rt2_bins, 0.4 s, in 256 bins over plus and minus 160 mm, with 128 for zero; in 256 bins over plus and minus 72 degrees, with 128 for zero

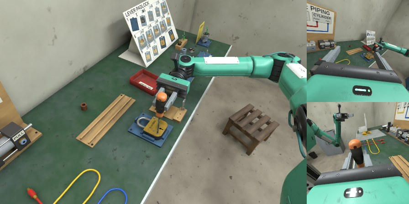R 454 -372 192, 25 96 -12, 97 -25 -5, 32. L 506 69 316, 42 -90 -7, -89 -43 15, 110. Base. Camera 410 115 675, 10 -71 -70, -98 -21 7

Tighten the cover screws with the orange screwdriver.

0 127 128 128 128 128 105 255 128 128 128 128 128 128 0 128 128 128
